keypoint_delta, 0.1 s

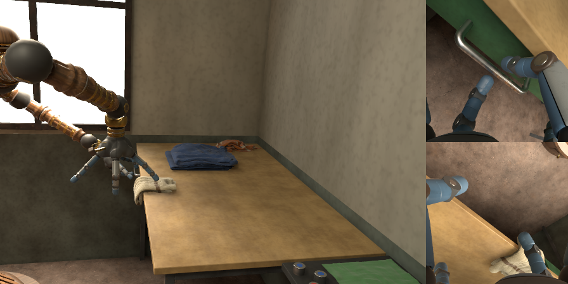R -317 546 1361, 0 100 0, -23 0 97, 112, tips 0 -66 179, 144 0 159, 0 66 179, -146 0 158. L -394 757 2099, 81 56 17, 55 -83 12, 23, tips 0 22 179, 143 0 161, 0 -21 179, -146 0 158. Base. Camera 1484, 2 26 97, 100 -7 0

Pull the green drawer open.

R500500500501500495499500504t500500500i503500498m500500500r500500500 L504503502502496500497504499t500500500i504500496m500500500r499500500 B500500500
